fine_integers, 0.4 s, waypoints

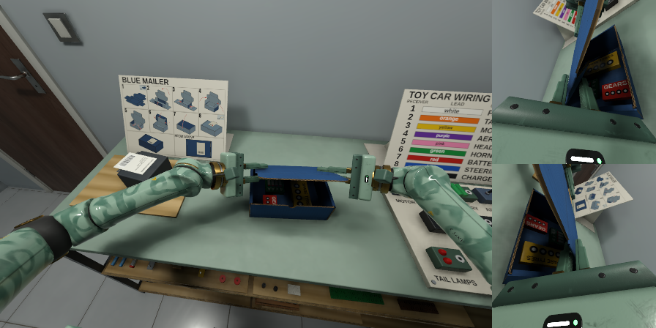R 538 -152 934, 30 90 -31, 61 7 79, 8. L 518 14 933, 48 -82 -30, -61 -7 -79, 22. Base. Head 8 46. Camera 168 11 1320, 69 10 -72, 14 -99 0
53780,-15234,93376,-10673,-21712,-17390,753,51786,1378,93328,13363,-21234,18339,2210,0,0,0,1427,7978

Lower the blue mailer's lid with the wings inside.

53792,-15223,93277,-10704,-21654,-17421,681,49899,6191,94344,13417,-21261,18263,3555,1,0,-2,1424,7978
